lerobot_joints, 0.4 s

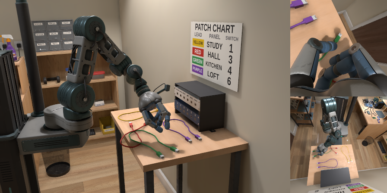R joints 57 -90 12 137 49 25 160, 480 -206 932, 33 -60 -73, -88 -48 0, 17, tips 0 -18 157, -14 0 130, 0 18 158, 23 0 97. Torso joints 565. Base. Camera 233 -1149 1372, 18 94 -30, 98 -20 -4
{"j1.pos": 57.3, "j2.pos": -90.0, "j3.pos": 11.7, "j4.pos": 136.9, "j5.pos": 48.9, "j6.pos": 25.0, "j7.pos": 159.8, "grip.pos": 10, "thumb_x.pos": 0.0, "thumb_y.pos": -17.8, "thumb_z.pos": 157.4, "index_x.pos": -14.3, "index_y.pos": 0.0, "index_z.pos": 130.1, "middle_x.pos": 0.0, "middle_y.pos": 17.9, "middle_z.pos": 157.7, "ring_x.pos": 22.8, "ring_y.pos": 0.0, "ring_z.pos": 97.2, "t1.pos": 565.3, "forward.pos": 0.0, "left.pos": 0.0, "turn_left.pos": 0.0}

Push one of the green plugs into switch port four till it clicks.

{"j1.pos": 63.8, "j2.pos": -100.5, "j3.pos": 26.0, "j4.pos": 133.3, "j5.pos": 53.3, "j6.pos": 19.4, "j7.pos": 168.7, "grip.pos": 10, "thumb_x.pos": 0.0, "thumb_y.pos": -18.4, "thumb_z.pos": 157.4, "index_x.pos": -17.8, "index_y.pos": 0.0, "index_z.pos": 126.8, "middle_x.pos": 0.0, "middle_y.pos": 17.8, "middle_z.pos": 157.7, "ring_x.pos": 23.5, "ring_y.pos": 0.0, "ring_z.pos": 98.3, "t1.pos": 567.7, "forward.pos": 0.1, "left.pos": 0.0, "turn_left.pos": 0.0}
